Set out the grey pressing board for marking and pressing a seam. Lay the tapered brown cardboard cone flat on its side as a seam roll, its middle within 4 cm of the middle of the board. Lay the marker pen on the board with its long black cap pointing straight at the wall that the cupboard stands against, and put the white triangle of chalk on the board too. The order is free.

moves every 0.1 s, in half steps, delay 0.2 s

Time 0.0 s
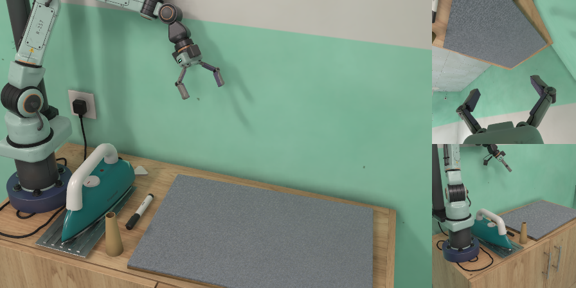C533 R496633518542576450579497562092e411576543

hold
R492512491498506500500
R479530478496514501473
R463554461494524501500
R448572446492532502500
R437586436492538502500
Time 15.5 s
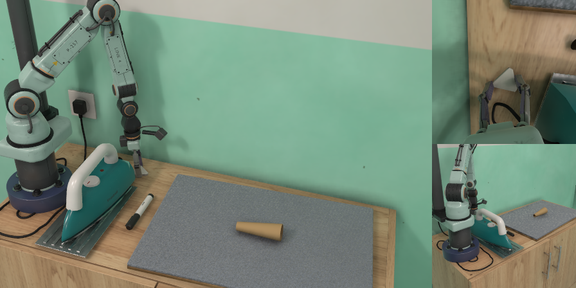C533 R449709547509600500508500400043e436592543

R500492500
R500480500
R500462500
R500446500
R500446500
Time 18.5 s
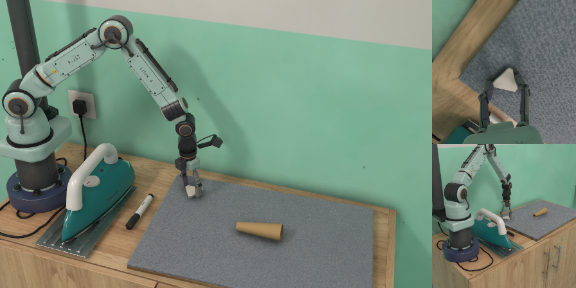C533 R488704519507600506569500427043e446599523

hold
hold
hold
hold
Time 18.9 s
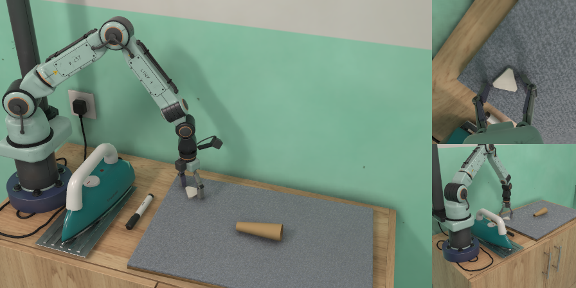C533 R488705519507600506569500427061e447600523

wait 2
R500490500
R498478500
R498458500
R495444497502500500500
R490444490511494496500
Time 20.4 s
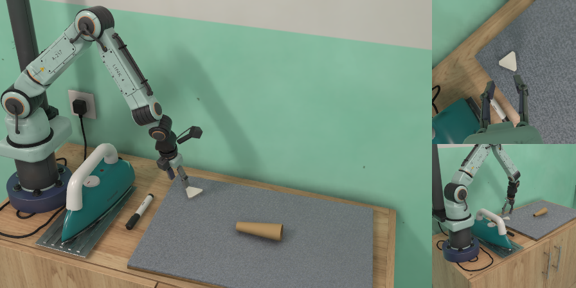C533 R478693511517593533579507439038e438590509

R423512447526474480500e495536419
R424514449524476480500
R428514452521478481500
R436514458517482482500
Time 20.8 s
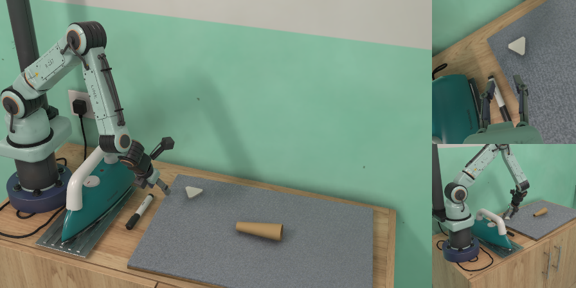C533 R466694503521583551588507453038e436594495

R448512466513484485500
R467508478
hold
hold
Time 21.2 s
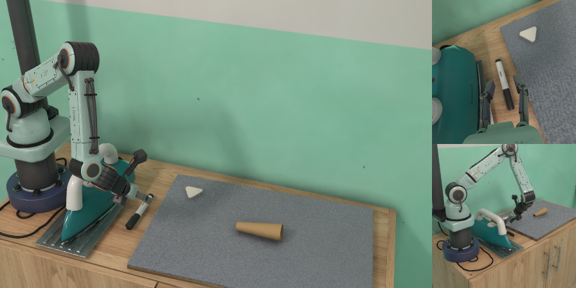C533 R455696496523575562593501464038e434600484

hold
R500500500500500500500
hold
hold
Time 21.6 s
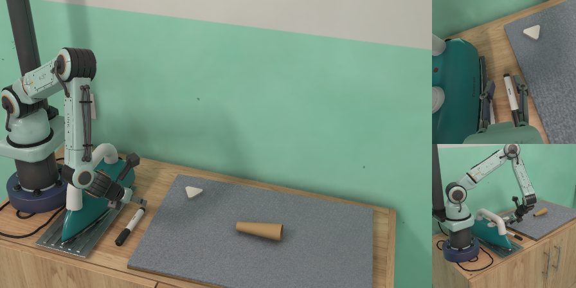C533 R453697495523573564594500466038e434601482

R497514486500498500500
R494530471
R491544457500496500500
R488550453500496500503
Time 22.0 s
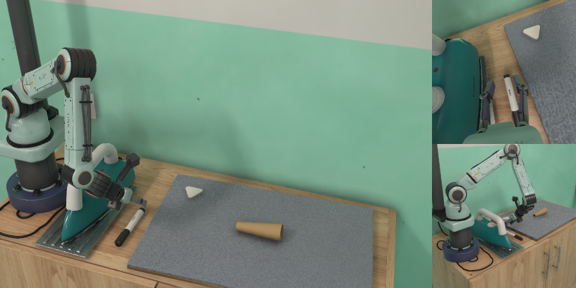C533 R453697494523573564594500466038e434601481

R490548461
R492542471
R494530483
R498518490
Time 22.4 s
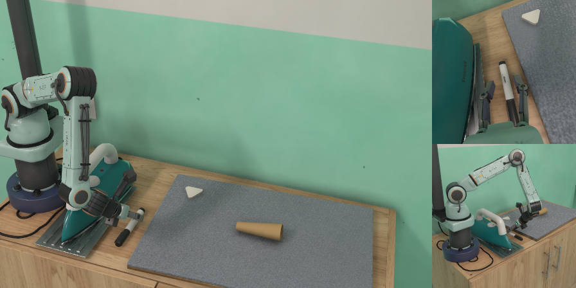C533 R451704487522573565595500468041e434609475

hold
R500504498
hold
R500500500500500500467
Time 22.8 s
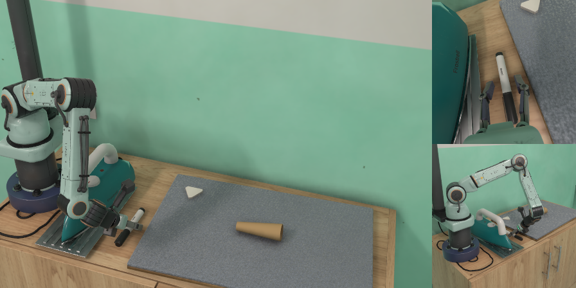C533 R451708485522573565595500468041e434613473

R500500500
hold
hold
hold
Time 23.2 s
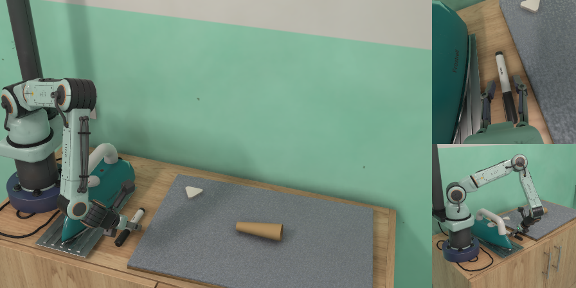C533 R451708485522573565595500468029e434613473

hold
R500498500
R500492500
R500480500
R500462500
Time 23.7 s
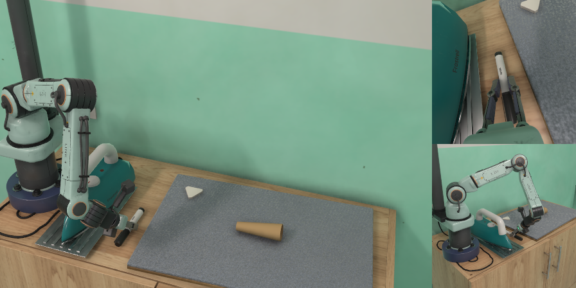C533 R451708485522573565595500468016e434613473

R500446500
R500444500
R500452500
R500470500
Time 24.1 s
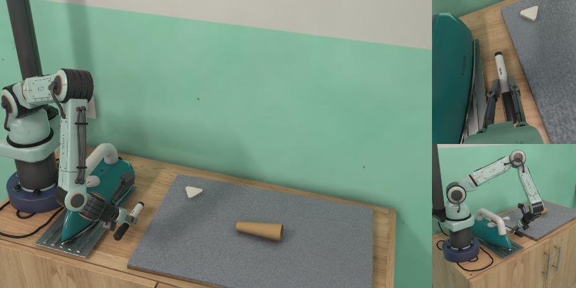C533 R451702485522573564595500468016e433609474

hold
hold
hold
hold
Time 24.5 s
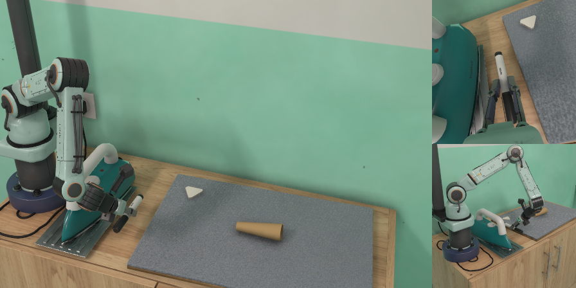C533 R451697485522573565595500468016e431604476

R510500498500508500500
R521500493502518500500
R532498489502530500500
R542498485502536500500
R548498484500542502500
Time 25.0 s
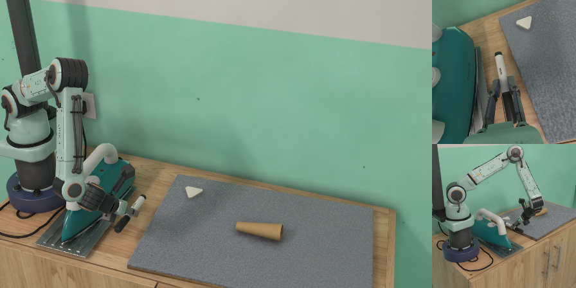C533 R453697484525573564593500463016e431604476

R551498481500546502500
R553498479500550500500
R555500478500552500500
R555500478498552500500
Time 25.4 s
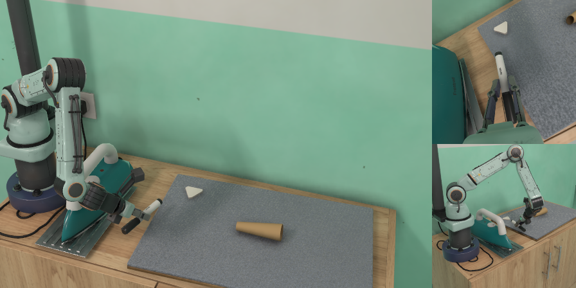C533 R460697482539573557582501442016e430603475

R553500479498552500500
R550500477498552498500
R546500478498552498500
R544500478500552498500
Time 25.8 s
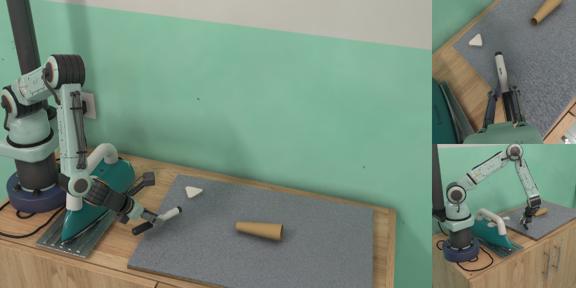C533 R469697478553573542561501421016e430602476

R541498479500550500500
R537498480500550500500
R535498480498550500500e517488531
R531500481498552498500
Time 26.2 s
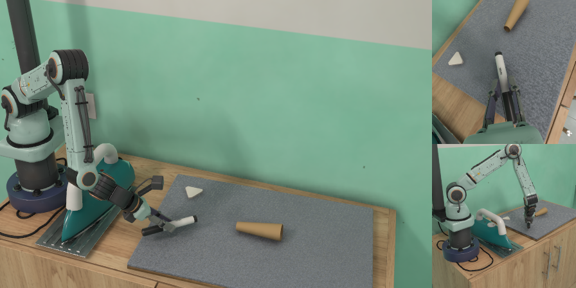C533 R476697474564573525536500407016e430601479

R529500482498550498500
R525500482500550498500
R523498485500550500500
R519500486500550500500
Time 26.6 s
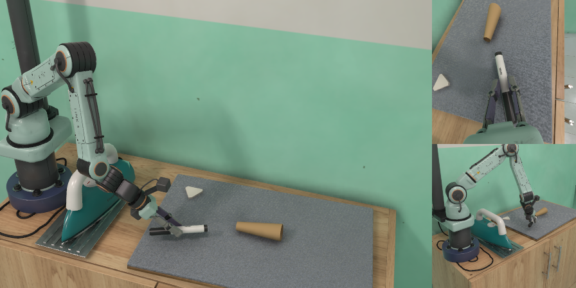C533 R481697471568573505508499400016e433599483

R518500488500550500500
R516500488500548500500
R514498489500548500500
R512498489500548500500
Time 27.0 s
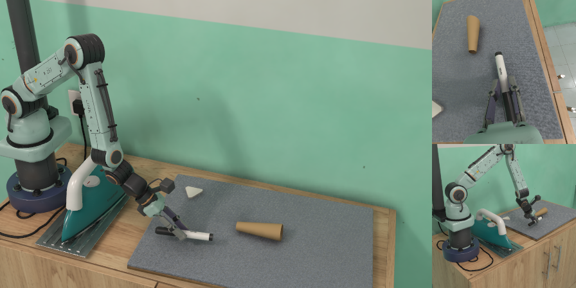C533 R485697469567573486480500402016e436597490

R509500492500548500500
R507500494502550500500
R503500495502550500500
R502500498500550500500
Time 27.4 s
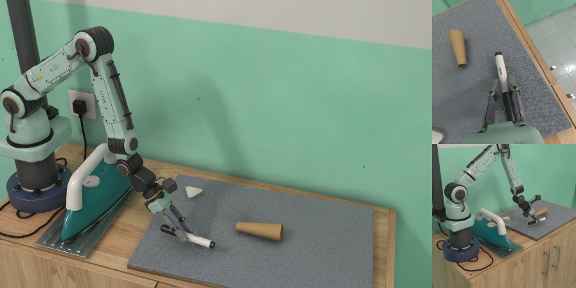C533 R486697467561573469455500411016e439596497

R500498498500550498500
R496498499500550498500
R494498499500550498500
R492500502500550500500
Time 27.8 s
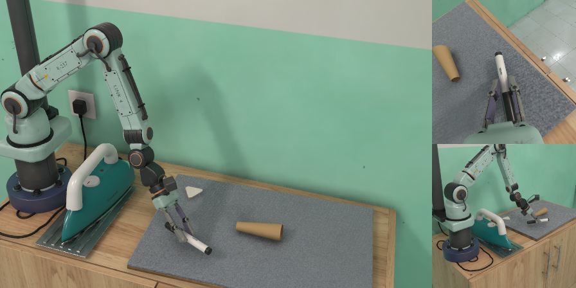C533 R487697467550573453432500427016e443597505

R491500504500550500500
R487500507500552500500
R486500509500552500500
R484500510500552500500
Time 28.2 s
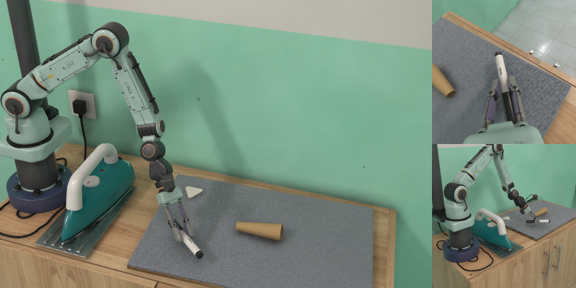C533 R485697467535573441414500449016e445599510

R482500512500552500500
R481500514500552500500
R479500517500552500500
R479500519500552500500
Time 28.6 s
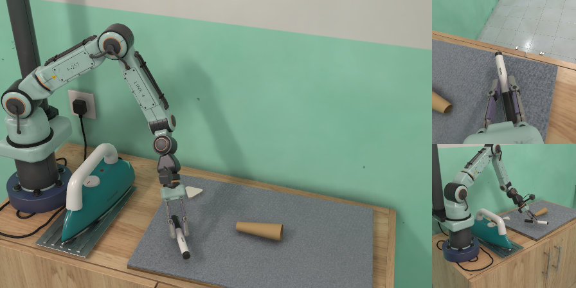C533 R483697468516573434403500476016e448601515

R479500519500550500500
R480502521500548500500
R481504518500546500500
R483508518500542500500
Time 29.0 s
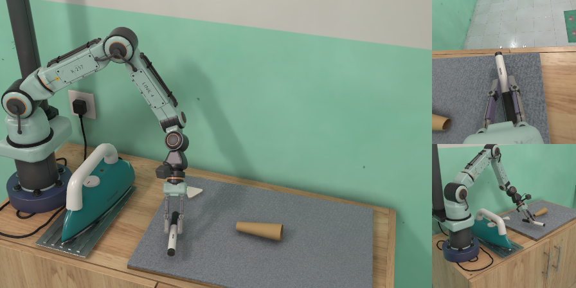C533 R479697472497573432400500505016e450604517

R486514513500534500500
R490526510500522500500
R495534505
R498532500
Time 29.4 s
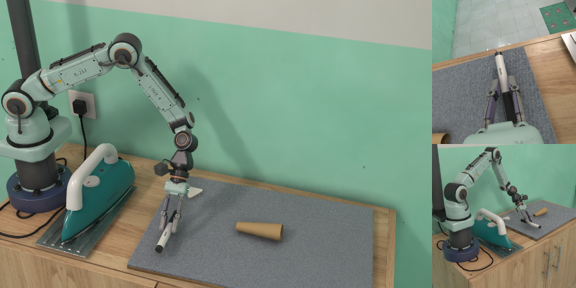C533 R477698474481573434404500528016e452608518

R500524500
R500514500
R500508500500500500522
hold
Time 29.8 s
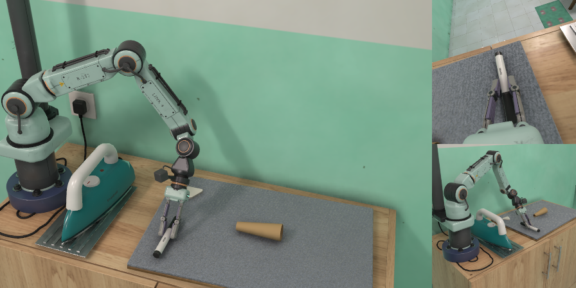C533 R476703475479573435405500531016e454612518

hold
hold
hold
hold
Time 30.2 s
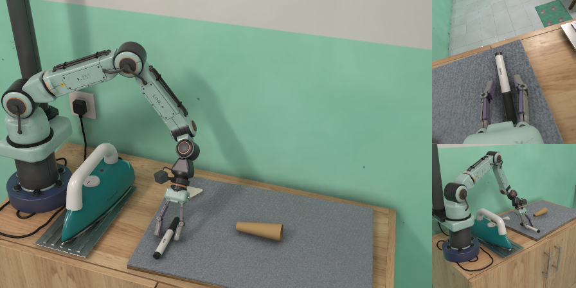C533 R476704475479573435405500531038e454613518

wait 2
R501490504
R502478508
R505456513
R507438521
R510416527
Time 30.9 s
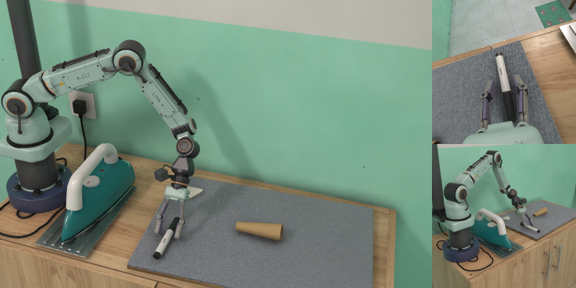C533 R476702475479573435405500531038e454612518

R511404530
R511406530
R508416527
R507436521
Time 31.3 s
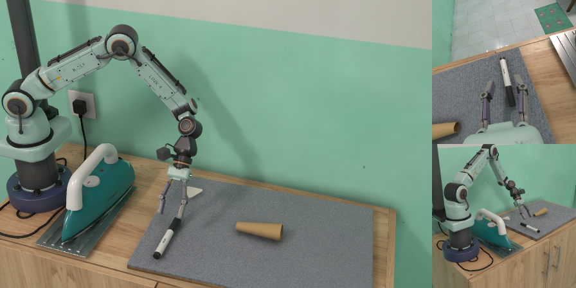C533 R478688479479573435405501531038e450604521

R503454516
R502474508
R501488504
hold
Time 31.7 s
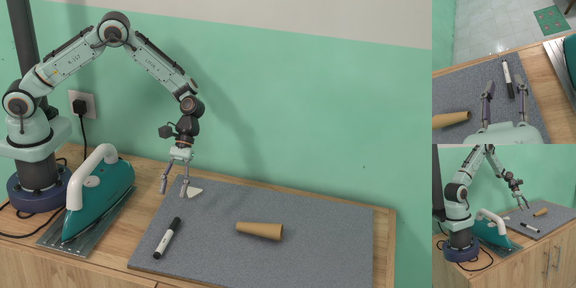C533 R479678483479573435405500531038e445598524

hold
hold
hold
hold
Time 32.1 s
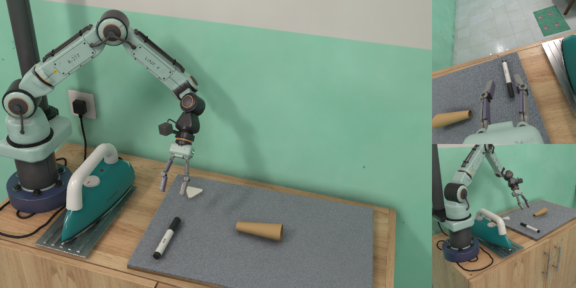C533 R479677483479573435405500531038e445597525

hold
hold
hold
hold
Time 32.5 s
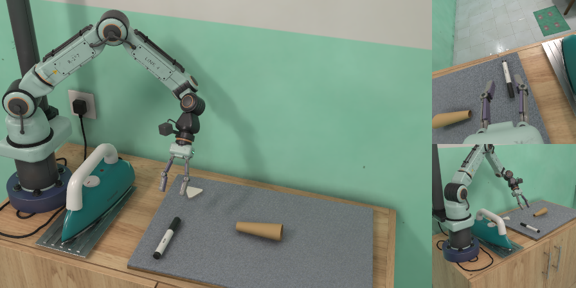C533 R479677483479573435405500531038e445597525

hold
hold
hold
hold
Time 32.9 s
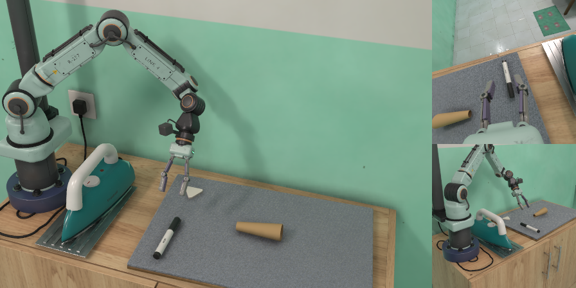C533 R479677483479573435405500531038e445597525

done
